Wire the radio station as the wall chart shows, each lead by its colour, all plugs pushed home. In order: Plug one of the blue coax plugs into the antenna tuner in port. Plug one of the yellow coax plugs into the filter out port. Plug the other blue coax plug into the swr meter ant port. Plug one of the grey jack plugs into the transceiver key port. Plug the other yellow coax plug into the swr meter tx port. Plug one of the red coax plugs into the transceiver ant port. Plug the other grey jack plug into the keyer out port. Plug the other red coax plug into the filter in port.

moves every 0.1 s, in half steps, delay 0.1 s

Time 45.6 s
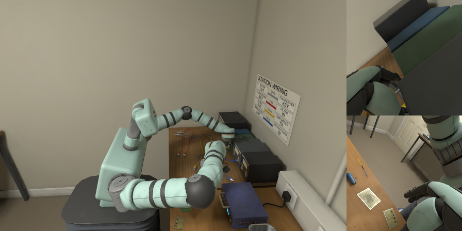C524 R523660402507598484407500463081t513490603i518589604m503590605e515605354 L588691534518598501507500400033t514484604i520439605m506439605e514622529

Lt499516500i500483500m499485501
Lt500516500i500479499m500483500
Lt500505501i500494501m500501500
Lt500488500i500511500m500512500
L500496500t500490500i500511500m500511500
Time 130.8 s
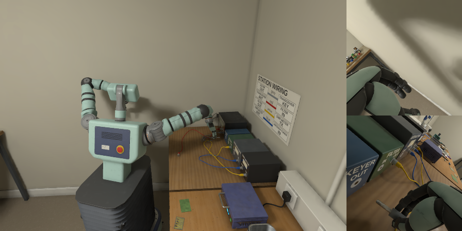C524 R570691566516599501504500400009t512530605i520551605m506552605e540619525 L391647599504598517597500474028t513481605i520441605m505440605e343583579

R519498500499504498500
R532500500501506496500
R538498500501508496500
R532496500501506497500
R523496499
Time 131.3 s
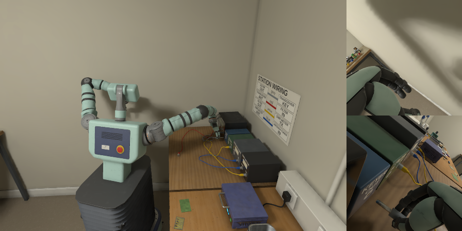C524 R578691567518598500499501400009t512530605i520551605m506552605e539621529 L392647599504598517597500474028t513481605i520441605m505440605e343583579

R516496499
R510496499
R508496499
R508496499
R506496498t503514495i499492497
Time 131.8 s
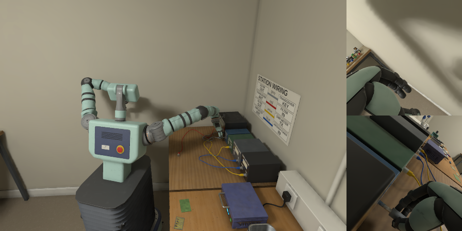C524 R582691567518598501499501400009t512530605i520551605m506552605e539623531 L391647599504598517597500474028t513481605i520441605m505440605e343583579

R503496497
hold
hold
R497494499
hold
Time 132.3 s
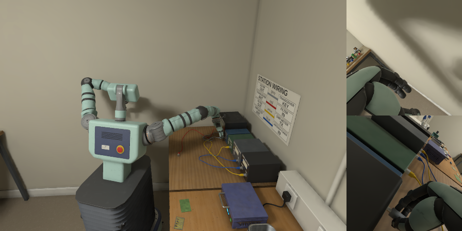C524 R583691567518598501499501400009t513530605i521550605m506551605e539623531 L391647599504598517597500474028t513481605i520441605m505440605e343583579

hold
R504496499t502517494i498491497m499492497
R512496498t504526488i497486495m499488495
R516498499t505530484i497484493m499486493
R516498499t505531484m499485493
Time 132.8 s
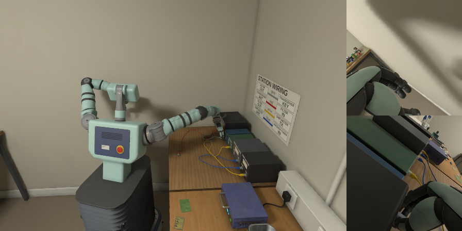C524 R585691567518598501498501400008t512530604i521550605m505551605e538625532 L391647599504598517597500474028t513481605i520441605m505440605e343583579

R510496499i496484493
hold
hold
hold
Rt512529485i499483492
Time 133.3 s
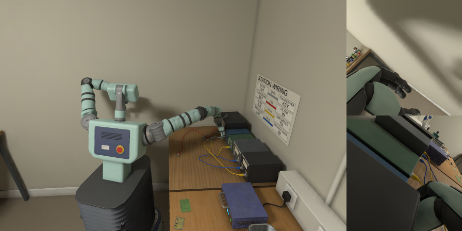C524 R586691567518598501498501400008t511531604i517550605m503551605e538625533 L391647599505598517597500474028t513481605i520441605m505440605e343583579

Rt514529485
Rm501485492
Rt513529485i500483493
hold
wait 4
R514498498
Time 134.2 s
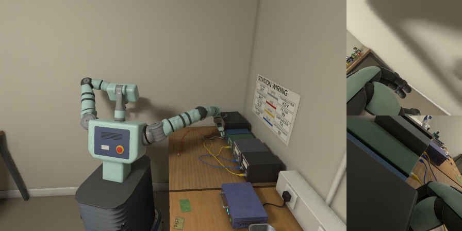C524 R586691567518598501499501400008t513531604i519550605m506551605e538625533 L391647599505598517597500474028t513481605i520441605m505440605e343583579

R523498499
R527498498
R525498498
hold
hold
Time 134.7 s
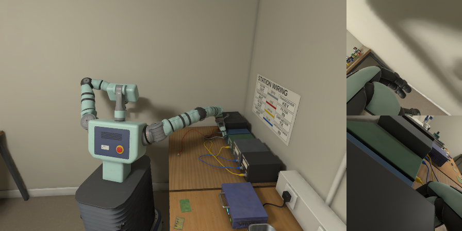C524 R589691567518598501498501400007t513531604i519550605m506551605e537628536 L391647599505598517597500474028t513481605i520441605m505440605e343583579

R508500498
R501500497
R497500497
R492498496
R492498496
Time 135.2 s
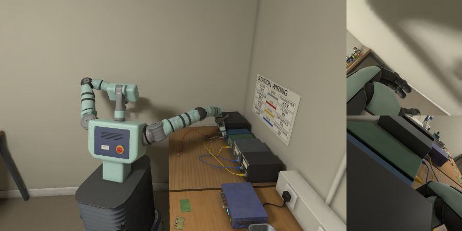C524 R589691567518598501499501400007t516531604i519550605m506551605e538626534 L391647599504599517597500474028t513481605i520441605m505440605e343583580

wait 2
Rt507518492i498487495m499490495
Rt503508498i499496499m499496499
Rt500499500i500501500m500501500
Rt500499500i500501500
Rt500499500i500502500m500502500
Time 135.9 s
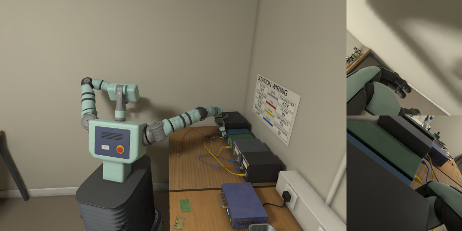C524 R588691567518598501499501400011t516528605i520551606m506552605e538626533 L391647599504598517597500474028t513481605i520441605m505440605e343583579

Rt500499500i500502500m500502500
Rt500493500i500506500m500506500
Rt498486499i500509500m500511500
Rt497483499i500513500m499511500
Rt498483499i500513500m499515500
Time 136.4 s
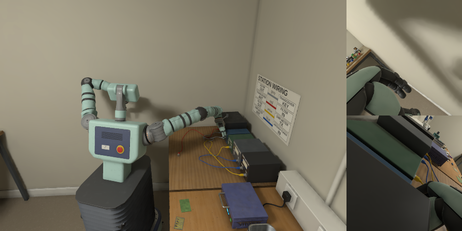C524 R588691567518598501499501400033t515516605i520561606m506563605e538626533 L391647599504598517597500474028t513481605i520441605m505440605e343583579

Rt498483500i500518500m499515501
Rt499485501i500520500m500518501
Rt500487500i500515499m500517500
Rt499500500i500502499m500495499
R499496498t500510500i500490500m500491499
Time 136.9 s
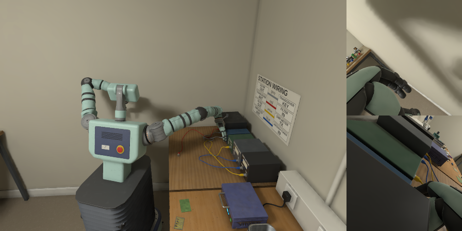C524 R588691567518598501499501400075t513496605i520583606m506583606e538626533 L391647599504598517597500474028t513481605i520441605m505440605e343583579

R499494498i500493499m500490499
R497490497t500508499i500496498m500491499
R495484497t500508499i500495499m500488500
R492468496t500509499i500489499m500488500
R486452496500502500500t500510500i500488500m500495500
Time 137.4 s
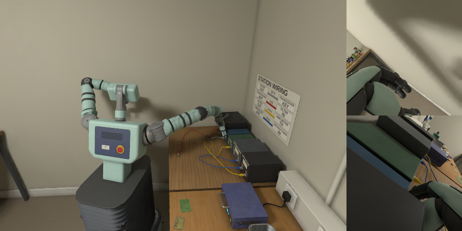C524 R588688567518598501499501400043t513511604i520570605m506564605e538624533 L392647599504599517597500474028t513481605i520441605m505440605e343583579

R465442495500510500500t500503500i500489500m500495500
R441440488498522501500t500503500i500495500m500497500
R413458474498538501500t500503500i500497500
R395480461500552500500t500507499i500497499m500497499
R391492456501560502500t500501500i500499500m500500501
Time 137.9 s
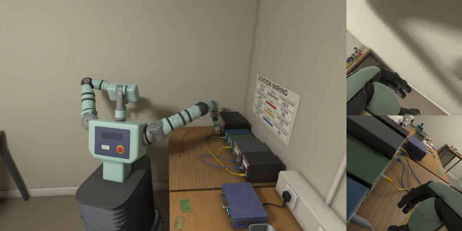C524 R570677562519598496472501404028t513519604i520560605m505559605e539614523 L391647599504599517597500474028t513481605i520441605m505440605e343583579

R395496456499562503500t500505499i500497499m500497499
R400496457499564503500t500499500i500501500m500501500
R404496458499564503500m500501500
R406496457499564504500
R407496459499564504500
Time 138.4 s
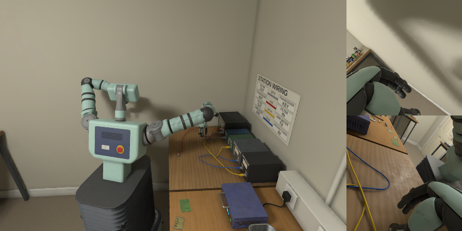C524 R544677550513598487424501435027t513520604i520560605m506559605e544616504 L391647599504599517597500474028t513481605i520441605m505440605e343583579

R407496459501564502500
R404498458501564502500
R402498457501564504500
R399504455499564504500
R402524457499562504500
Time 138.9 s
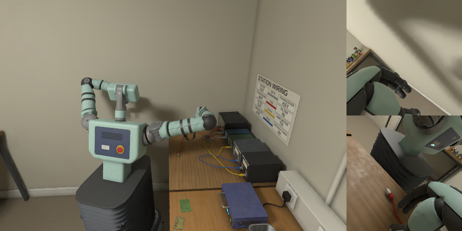C524 R518678539504598483401501488028t513519604i520560605m506560605e543618482 L391647599504599517597500474028t513481605i520441605m505440605e343583579

R409544460501556504500
R434552471501542502500
R463548483501528502500e495510485
R483528493501516502500
hold
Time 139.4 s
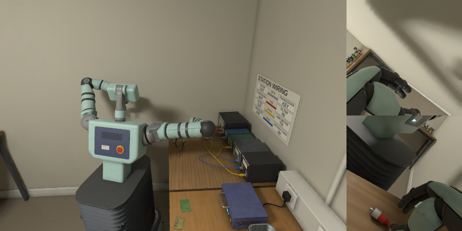C524 R503690533497598483402500521028t513519604i520560605m506560605e540620471 L391647599504599517597500474028t513481605i520441605m505440605e343583580

hold
hold
R495506491500498500500t500503500i500497500m500497500
R492516484t500507499i500498500m500496499
R491526480500496500500t500501500i500500501m500498500
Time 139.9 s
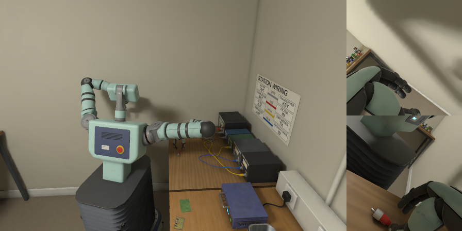C524 R502693530496598483402500521022t513523604i520558605m505557605e540620471 L391647599504599517597500474028t513481605i520441605m505440605e343583580

R493532479500494500500t500502500i500499500m500498500
R495528485t501513497i500493499m500493498
R496522493t500501500i500498500m500499500
R497514499t500496501m500502500
R497506499m500504501
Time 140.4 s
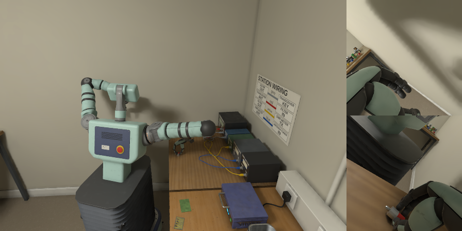C524 R502699528496598483402500518016t513526603i520555605m506554604e541620473 L391647599504598517597500474028t513481605i520441605m505440605e343583580

hold
hold
Rt500503500i500497500m500500501
Rt500505500i500495500m500498501
hold
R499500498t500504500i500495500m500497501
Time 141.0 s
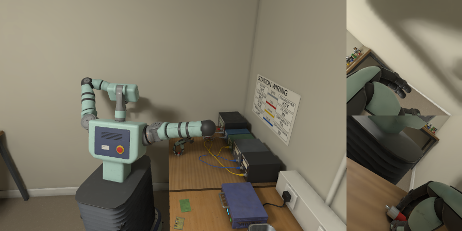C524 R501699528496598483402500518014t513526604i520552605m505553604e541620473 L391647599504598517597500474028t513481605i520441605m505440605e343583580

Rt500504500i500495500m500497501
Rt500499500i501500500m500496501
Rm500496501
Ri500501499m500498500
Rt500507499i499495499
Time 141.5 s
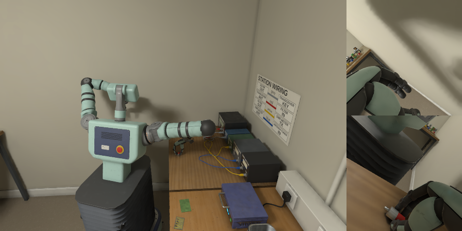C524 R501699528496598483402500518013t513525605i521552605m506550605e541620473 L391647599505598517597500474028t513481605i520441605m505440605e343583580

Rt501513496i499492498m500498498
R502500499t501516495i499491498m499496498
R501494497m499495498
R499482498t501513496i498492497
R499464498500498500500t502511497i498493498
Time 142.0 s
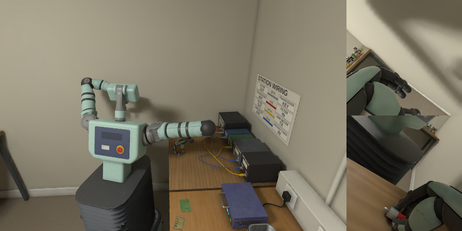C524 R502698528496598483402500519010t512528604i521550606m505551605e540620472 L392647599504599517597500474028t513481605i520441605m505440605e343583580

R500446500500494500500t502509498i498494498m500496499
R507428502500480500500t502510497e498504494
R521418506500464500500t502512496i499493497e506502511
R545430515500454500500t502513496i499492497m500495498
R566450522500450500500t502514495
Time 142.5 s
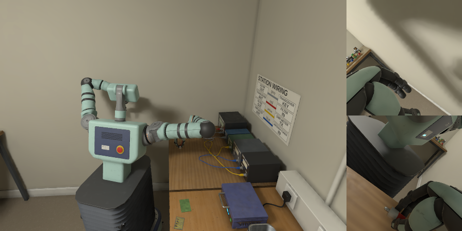C524 R507681530501599483400500495010t512528604i520550605m505551605e540620472 L391647599504598517597500474028t513481605i520441605m505440605e343583579

R575472524500448500500
R575488524500448500500t502513496
R573496524500448500500
R573498522499446498500
R572498521499446498500
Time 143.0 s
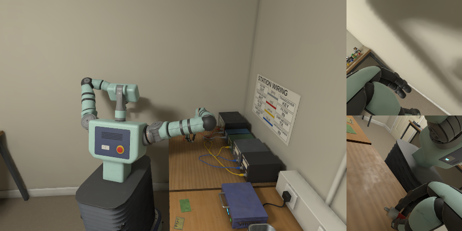C524 R528678536508599485414499449010t512528604i521550605m506551605e544618487 L392647599504598517597500474028t513481605i520441605m505440605e343583579

R570496521501446497500
R570496521501448497500
R570498521499448498500
R573498522499446498500
R575498522501446497500
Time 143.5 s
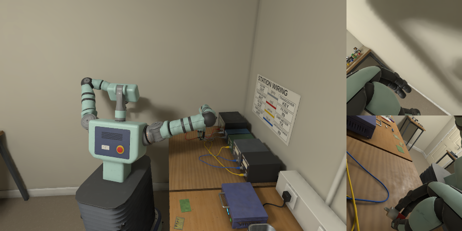C524 R548678543513599491448499414010t512528604i521550605m506551605e545618498 L391647599504598517597500474028t513481605i520441605m505440605e343583579

R578504521501446497500
R580514520499446498500e497498537
R579532516499448498500e499504534
R573546512501452497500e501512529
R554546505501464497500
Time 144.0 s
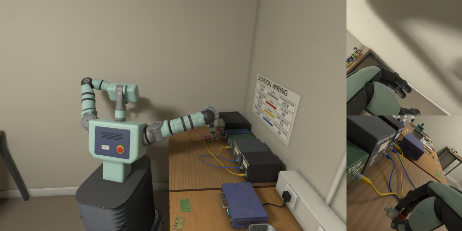C524 R570685548516599498493499400010t512528604i521550605m506551605e545619506 L391647599504598517597500474028t513481605i520441605m505440605e343583579

R532536502501476497500
R515518499501486497500
hold
Rt503511497
Rt503509497i498493498m500497498
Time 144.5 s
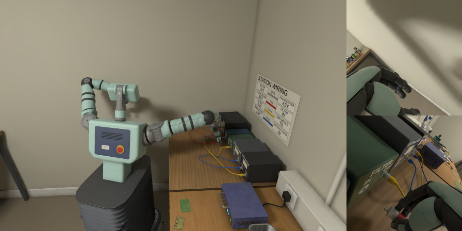C524 R575691549516599501505500400010t512528604i521550605m506550605e545621507 L391647599504598517597500474028t513481605i520441605m505440605e343583579

R500498500
R508498499500504500500
R518498498500506500500m499497499
R531498498502510499500
R540498500501514497500
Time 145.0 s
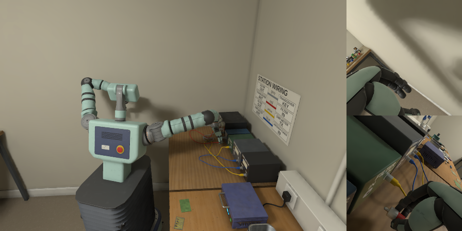C524 R579691549516599500500500400010t513527604i520550606m505550604e545622509 L391647599504598517597500474028t513481605i520441605m505440605e343583579

R535498499499510498500
R525496500t502512497i499492497
R515496499t502513496m500496498
R508496499t502512497m500497499
R506496498t502509497i498493498
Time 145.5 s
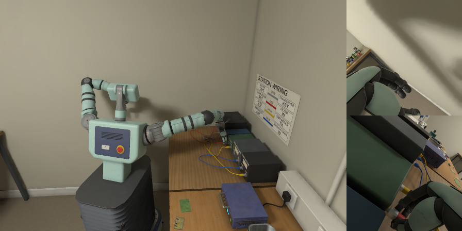C524 R586692549517599499495500400010t513528605i521550605m505550605e545623513 L391647599504598517597500474028t513481605i520441605m505440605e343583579

R504496499
Rt502510497
Rt503512496i499492497
Rt503513496m500496498
Ri499491497
